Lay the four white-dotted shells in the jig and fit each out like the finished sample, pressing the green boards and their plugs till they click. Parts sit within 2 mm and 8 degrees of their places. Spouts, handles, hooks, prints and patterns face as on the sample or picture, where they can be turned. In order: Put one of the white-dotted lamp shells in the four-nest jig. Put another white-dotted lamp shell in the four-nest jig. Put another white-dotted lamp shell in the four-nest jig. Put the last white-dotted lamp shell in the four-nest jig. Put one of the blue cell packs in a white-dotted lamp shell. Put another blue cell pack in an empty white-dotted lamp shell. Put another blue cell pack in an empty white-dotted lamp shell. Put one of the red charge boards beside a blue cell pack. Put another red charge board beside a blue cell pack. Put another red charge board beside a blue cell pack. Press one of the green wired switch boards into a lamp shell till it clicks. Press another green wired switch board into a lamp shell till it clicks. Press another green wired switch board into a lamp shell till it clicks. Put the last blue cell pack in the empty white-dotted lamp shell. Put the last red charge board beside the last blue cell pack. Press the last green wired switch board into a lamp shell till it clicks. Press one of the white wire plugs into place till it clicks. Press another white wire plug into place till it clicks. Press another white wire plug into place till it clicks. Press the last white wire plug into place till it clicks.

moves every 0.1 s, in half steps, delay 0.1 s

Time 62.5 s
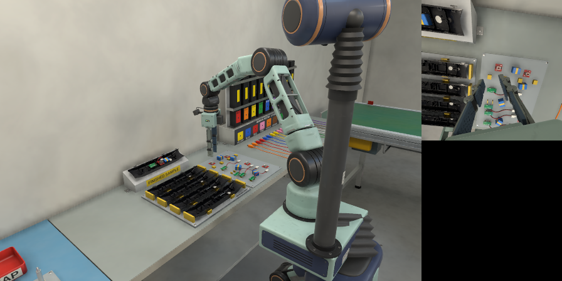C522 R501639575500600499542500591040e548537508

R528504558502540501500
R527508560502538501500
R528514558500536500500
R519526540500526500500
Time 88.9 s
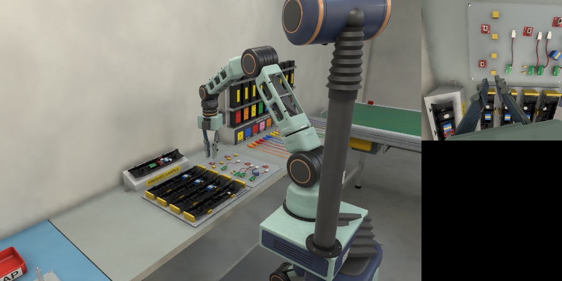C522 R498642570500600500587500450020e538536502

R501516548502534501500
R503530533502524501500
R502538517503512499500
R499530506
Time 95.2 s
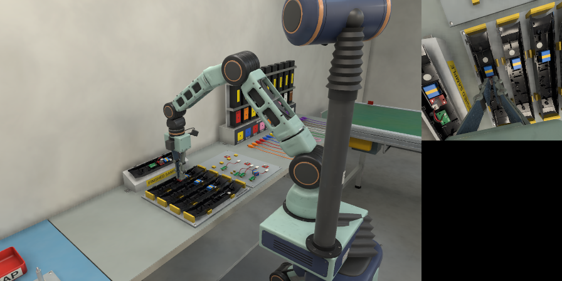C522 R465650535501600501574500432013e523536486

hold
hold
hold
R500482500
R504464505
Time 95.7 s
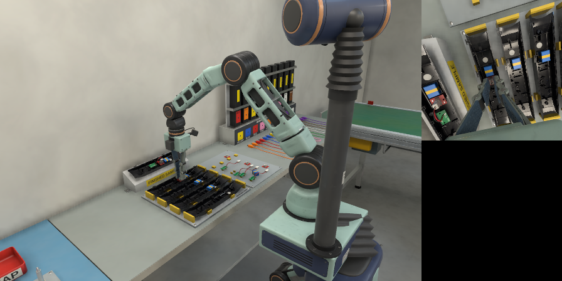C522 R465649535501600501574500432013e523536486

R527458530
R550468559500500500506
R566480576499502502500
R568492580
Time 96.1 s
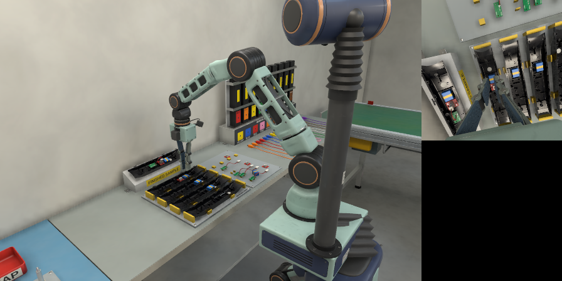C522 R474642546501600501573500432020e529533488

R569498582500502500500
R570500585
R571502583500502500500
R571502583500504500500
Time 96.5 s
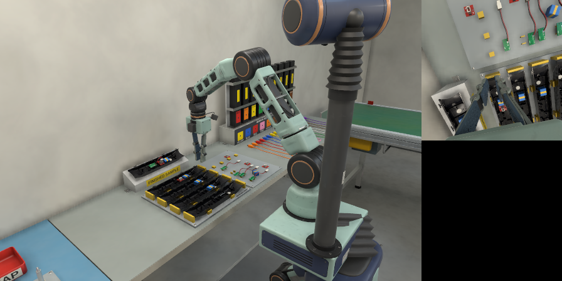C522 R490642564500600500572500431019e533535497

R569500582
R571500583
R570500581502502501500
R568502580
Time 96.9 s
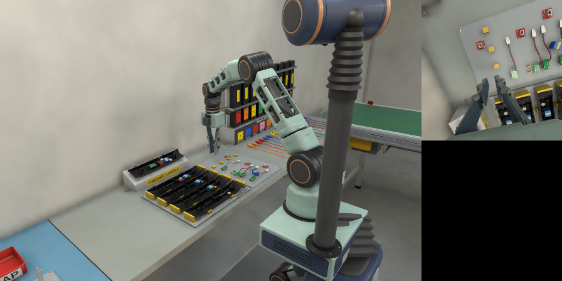C522 R505642582500600500571500430019e538540507

R567508579501502498500
R559518572501502498500
R539532546
R517540518502502501500
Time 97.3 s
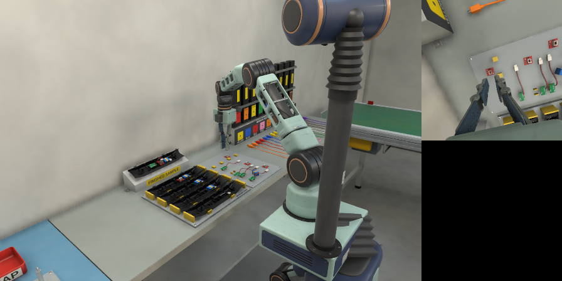C522 R517646596501600500570499429019e541547517

R503530504
R499516502
R500504500
hold
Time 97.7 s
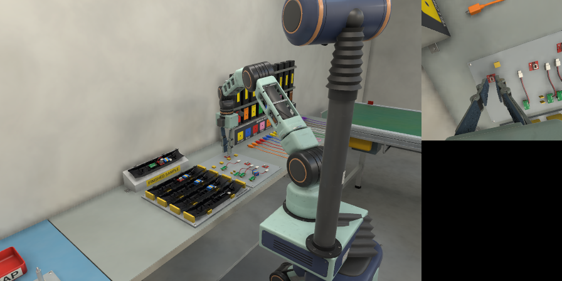C522 R518650597500600500570500428019e541549518

R500500500
hold
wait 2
R500510500
R500520500
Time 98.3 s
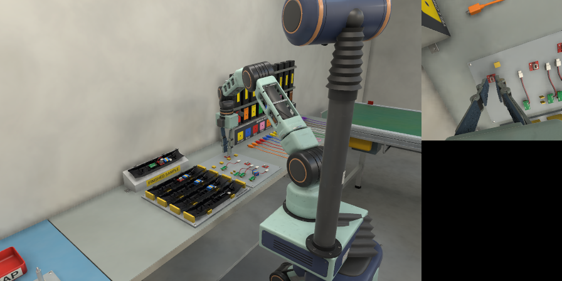C522 R518650597500600501570500428019e541549518

R500522500
R500516500
R500510500
hold
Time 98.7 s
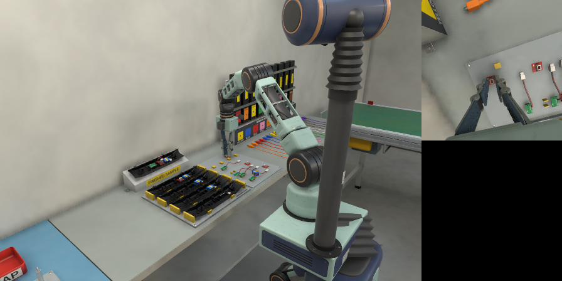C522 R518654597500600501570500428019e540550519

hold
hold
R500500500500500500480
hold
hold
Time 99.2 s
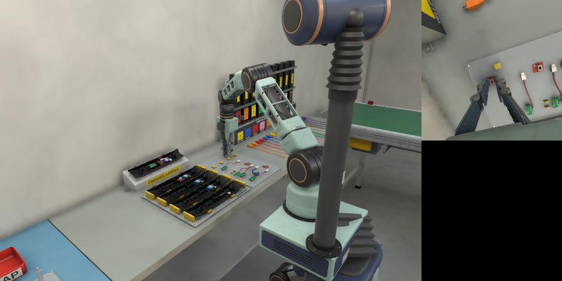C522 R518655597500600501570500428014e540550519

hold
hold
hold
hold
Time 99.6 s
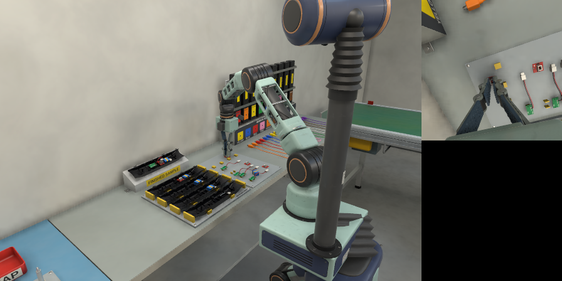C522 R518655597500600501570500428008e540550519

hold
R500480500
R499460497
R493438487
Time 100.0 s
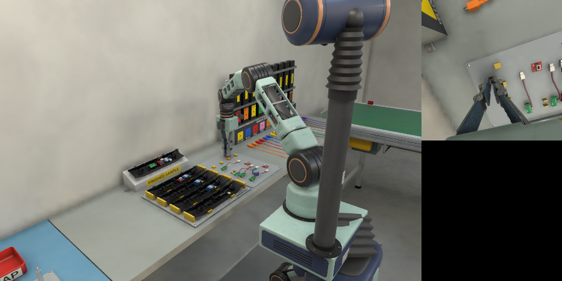C522 R518651597500600501570500428008e541549517

R486432472e509464471
R470446445
R458472421498498499500
R451490410
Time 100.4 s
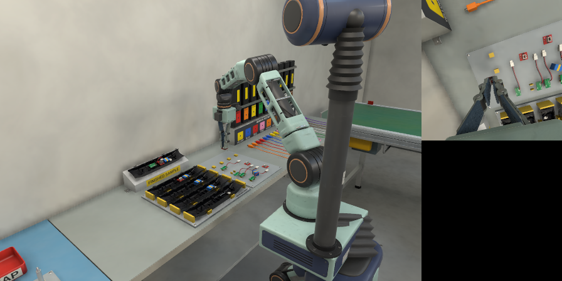C522 R512640585500600501570501429008e541539508

R452498408498498499500
R451500406
R449500405499498502500
R449500405499496502500
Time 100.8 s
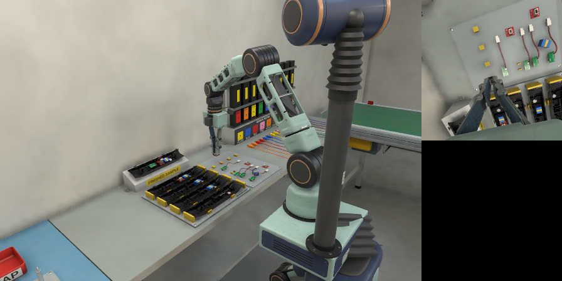C522 R501639565500600501571501430008e540531495

R451500406
R451500406498498499500
R451500406
R451500406498498499500
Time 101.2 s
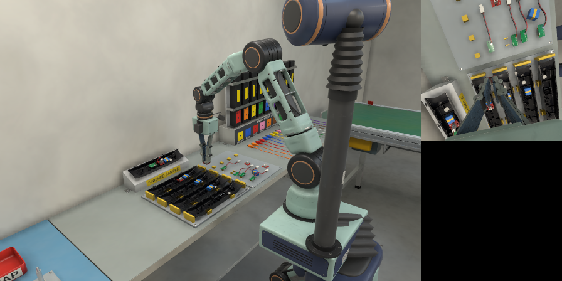C522 R490639545500600501572501431008e539526485

R450502407
R452510411500498500500
R458518421500498500500
R473530449
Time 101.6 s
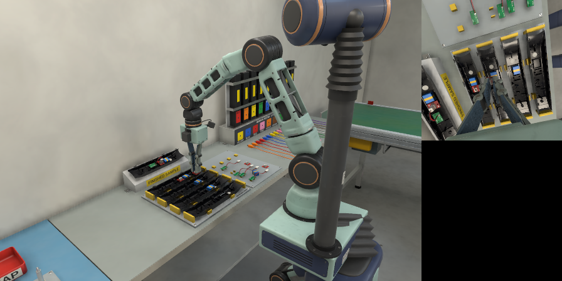C522 R480641526500600501573501432008e537525477

R487538477
R497530496
R500516500
hold
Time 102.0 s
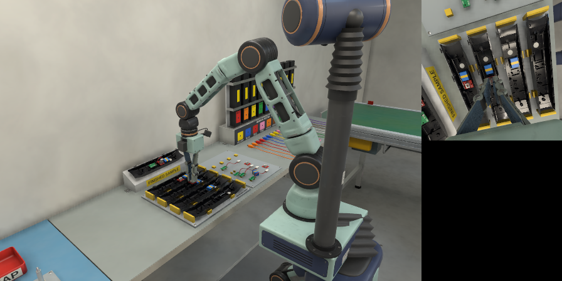C522 R478647523500600501573500432008e534526478

R500502500
hold
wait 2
R502508501
R502516501
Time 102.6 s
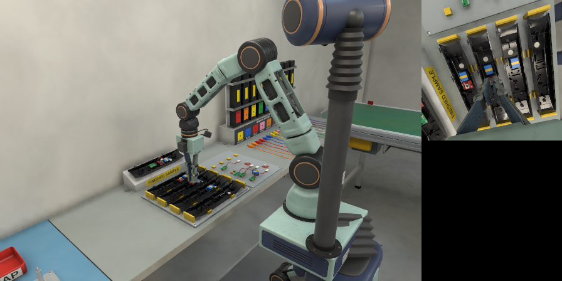C522 R478648523500600501573500432008e534526478

R500516500
R500510500
R500504500
hold
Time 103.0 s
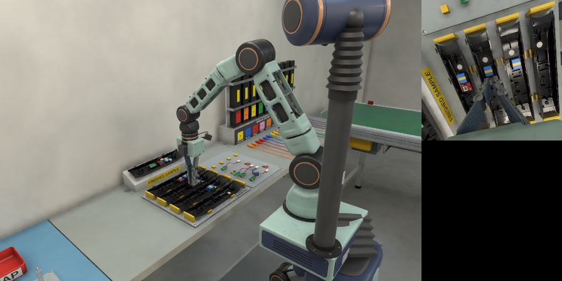C522 R479651523500600501573500432008e533527479

hold
R500500500500500500510
R500500500500500500505
hold
R500502500
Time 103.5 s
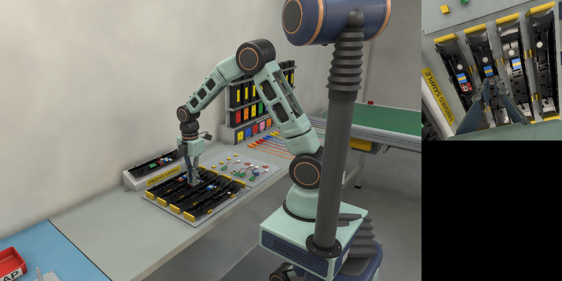C522 R479650523500600501573501432013e533527478

hold
hold
R500484500
R504464505
R529458527
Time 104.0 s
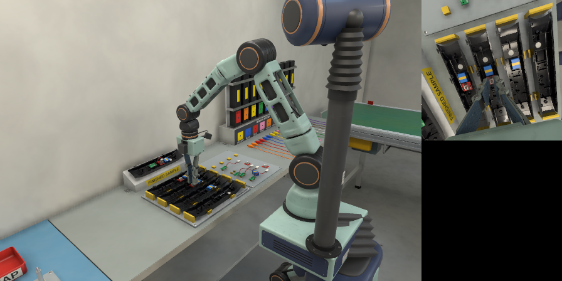C522 R479647523500600501573501432013e535526477

R558466549500502500506
R575480563
R581492568
R582500571501502498500
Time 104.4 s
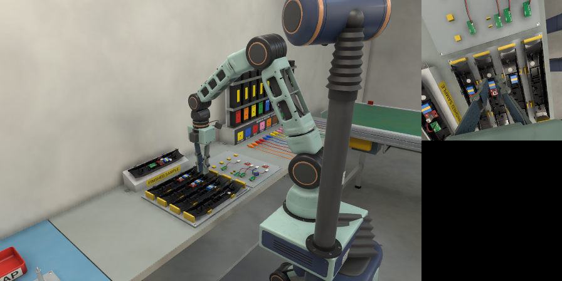C522 R494642536500600501573501431019e542523480

R583500569
R583500569500502500500
R582500571500502500500
R582500571500502500500
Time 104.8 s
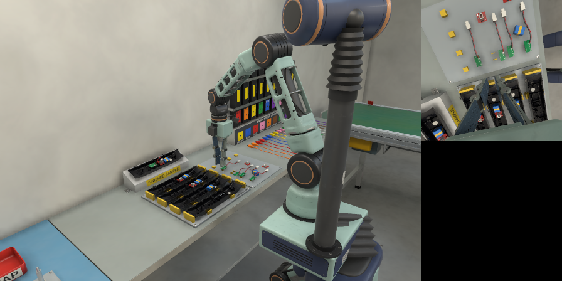C522 R512642551500600501572500430019e546524485

R583500569501502498500
R583500569501504498500
R582502571e522512544
R578508567500502500500
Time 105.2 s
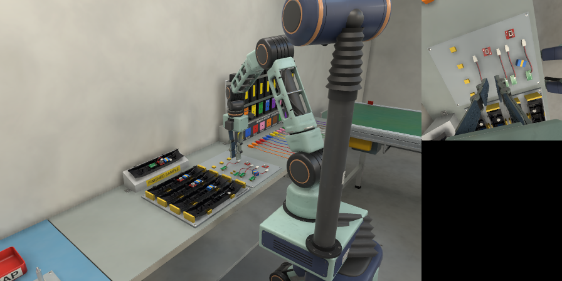C522 R530642567500600500570500429019e550526494

R571518558
R544532537
R518540517
R503530504
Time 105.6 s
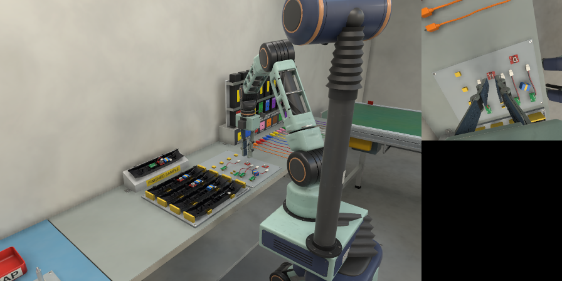C522 R540648575500600500570500428019e552531502

R500514500
R498504499
hold
hold
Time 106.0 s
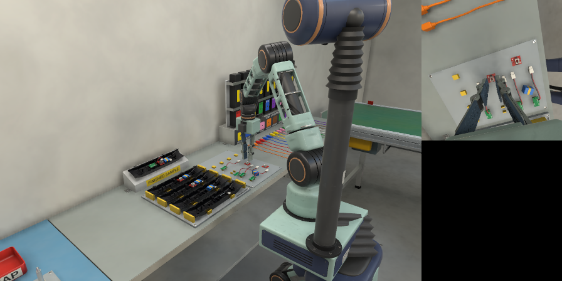C522 R540650575500600500570500428019e552531503

R500500500
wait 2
R500510500500502500500
R502520501
R502522501
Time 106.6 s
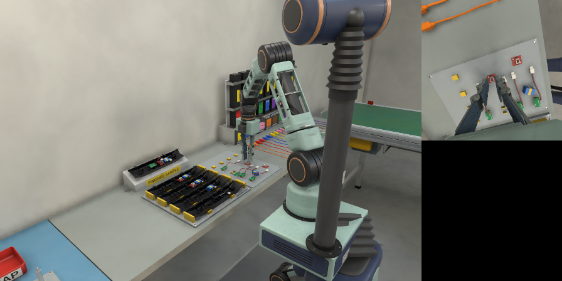C522 R540652575500600500569500428019e551532504

R500518500
hold
hold
hold
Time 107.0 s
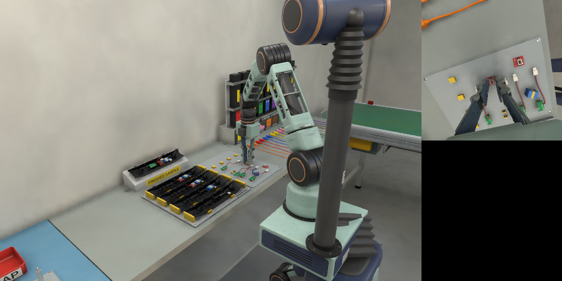C522 R540655575500600500569500428019e551533505

R500500500
R500500500500500500480
hold
hold
hold
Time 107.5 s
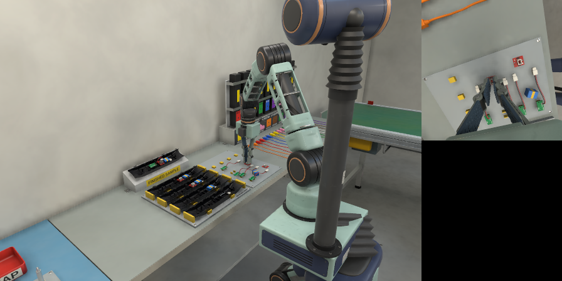C522 R540655575500600500569500428009e551533505

hold
hold
hold
hold
R500482500
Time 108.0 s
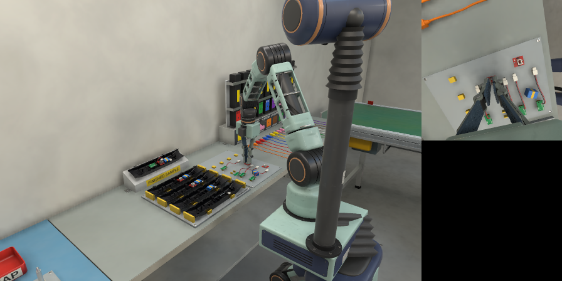C522 R540655575500600500569500428008e551533505

R498462499
R492442489
R483434477
R466446453500498500500
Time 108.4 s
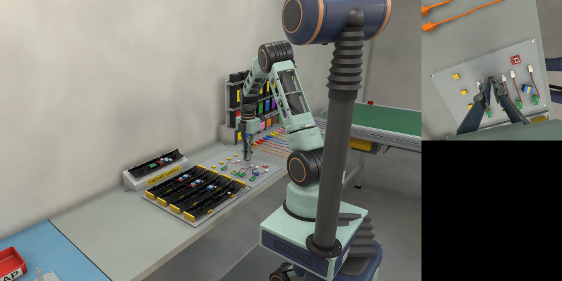C522 R539645574500600501569500428008e552528498

R450470432
R440488421498498499500
R439498420
R438500417497498501500
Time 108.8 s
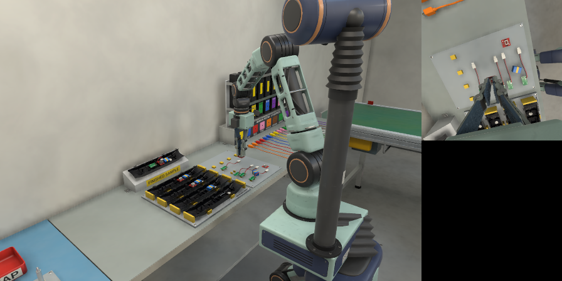C522 R528639559500600501570500429008e552522486

R436500416
R438500417500498500500
R438502417500496500500
R438500417
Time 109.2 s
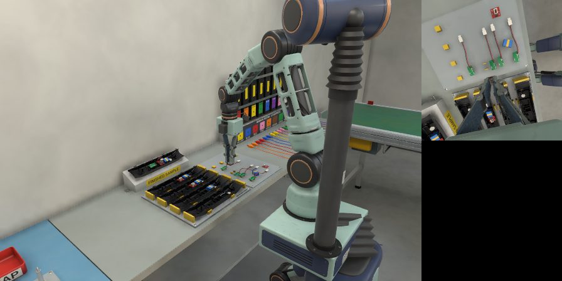C522 R515639541500600501571501430008e552519477

R437500419
R439500420497498501500
R439502420
R441508423500498500500
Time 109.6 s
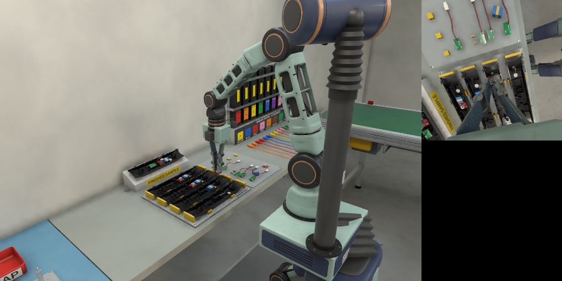C522 R501640523500600501573500431008e551518471

R447518429500498500500
R469532456
R485538481
R496528495
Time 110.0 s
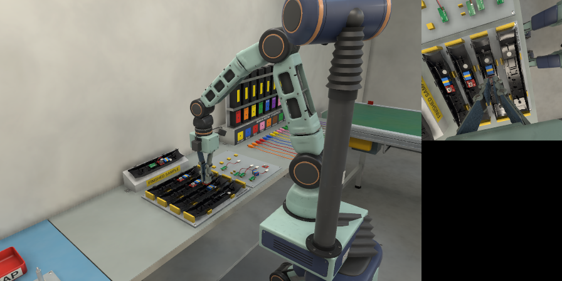C522 R492645511501600501573500432008e546519470

R500514500
hold
hold
hold
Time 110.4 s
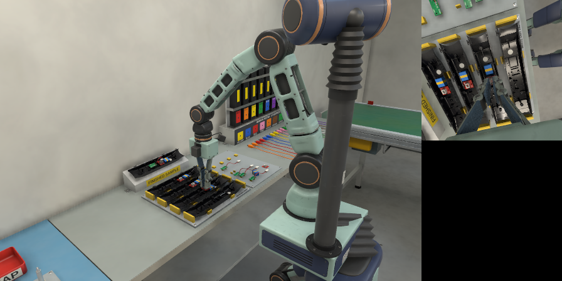C522 R492647511500600501573500432008e545520471

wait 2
R500508500
R500516500
R500516500
R499510502
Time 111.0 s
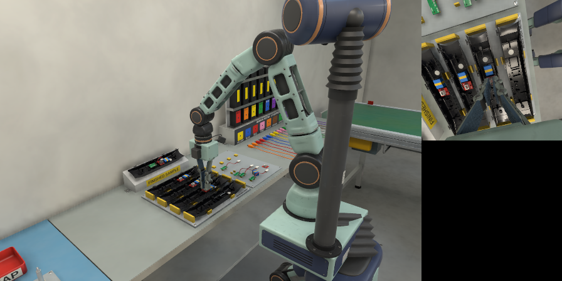C522 R492650511500600500573500432008e544520472

hold
R500502500
hold
hold
R500500500500500500510
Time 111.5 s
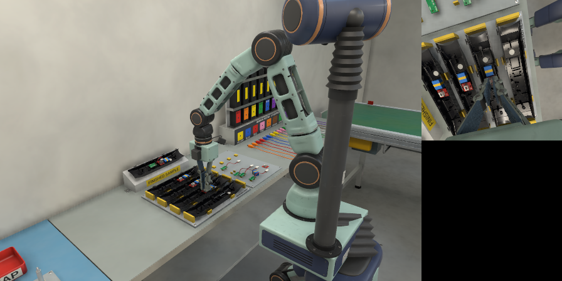C522 R492651511500600501573500432008e543521472

R500500500500500500505
hold
hold
hold
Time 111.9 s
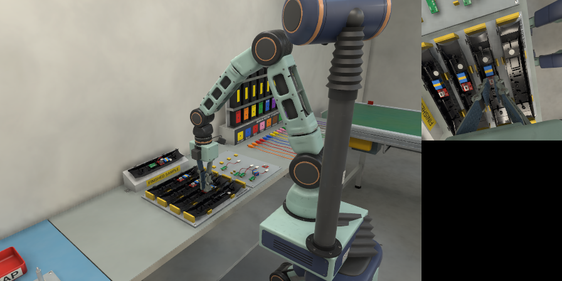C522 R492650511500600501573500432013e543521472

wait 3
R500484500
R501464503
R507444517503500499500
R515438535505500496503
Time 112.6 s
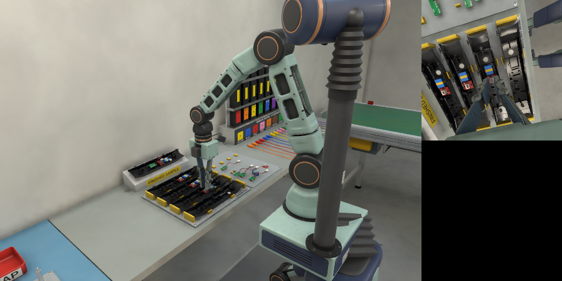C522 R492645511500600501573500432013e547519470

R526454562506500492500
R534478580507498490495
R539494593510498490500
R539498596512500490500
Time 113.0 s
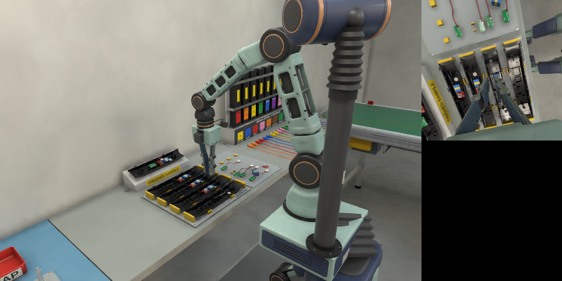C522 R498637526506600506574500433012e548519472

R540500594512500490500
R540502594512500490500
R540502594512500490500
R540506591512500490500
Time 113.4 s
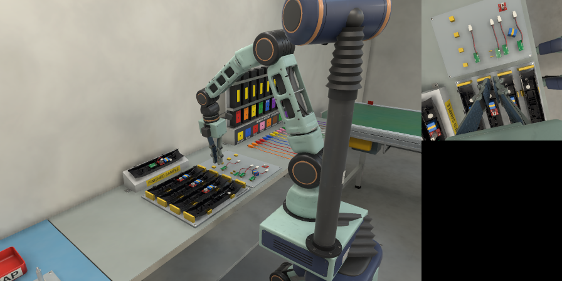C522 R506637546513598514574500432011e544522479

R534518580509500491500
R527532564508500493500
R516540538e484520530
R507542513e490514519
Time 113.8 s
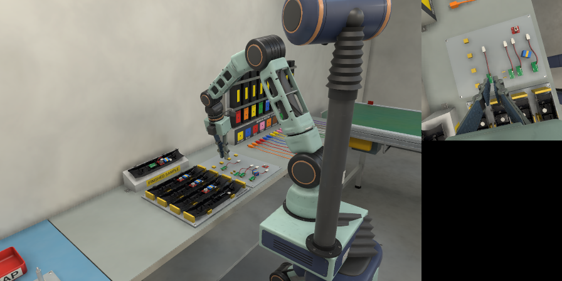C522 R513642562518596519574500432011e539527486

R500528500503500499500e493508510
R498514499
hold
hold
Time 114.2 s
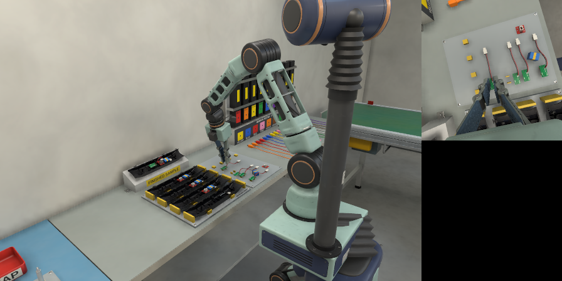C522 R514647563519596521574500432011e538528488

R498500499
hold
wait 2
R500514500
R500526500
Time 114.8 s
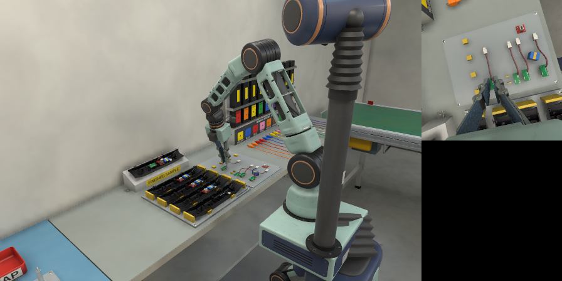C522 R513647563519596521574500432011e538528488

R500528500
R501520498
R500510500
hold
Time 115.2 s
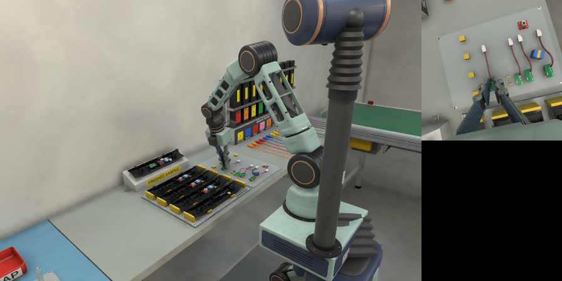C522 R514653563519596521574500432011e536530490

R500500500
hold
hold
hold
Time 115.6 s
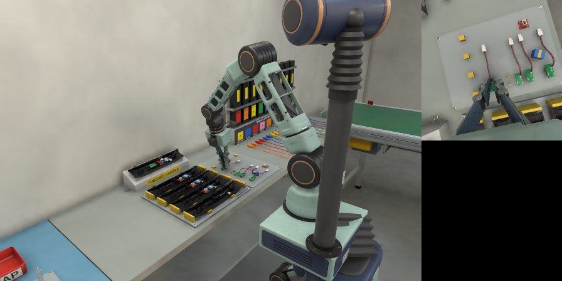C522 R514653563519596521574500432011e536530490

R500500500500500500489
hold
hold
hold
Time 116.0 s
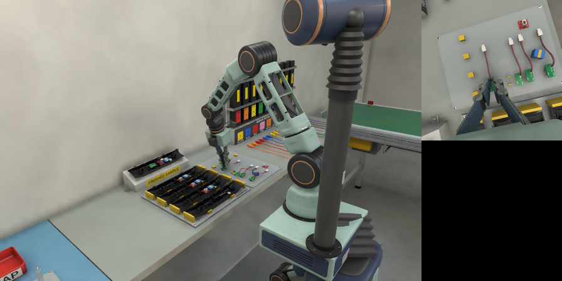C522 R514653563519596521574500432001e536530490

hold
hold
hold
hold
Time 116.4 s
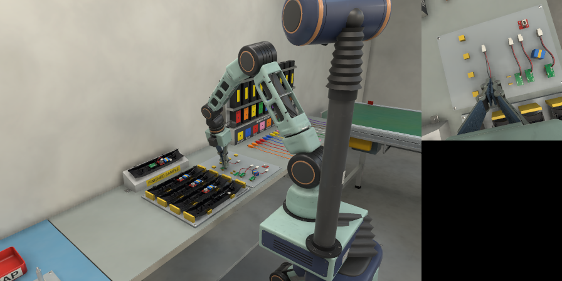C522 R514653563519596521574500432000e536530490

R500482500
R500460500
R500434500
R498418499
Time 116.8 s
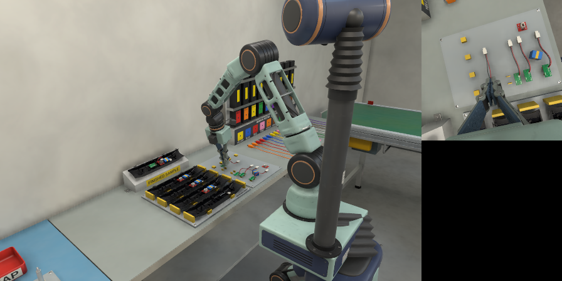C522 R514647562519596521574500432000e539527487

R493412496
R481418492501498498500
R450438483
R422464472504496497500
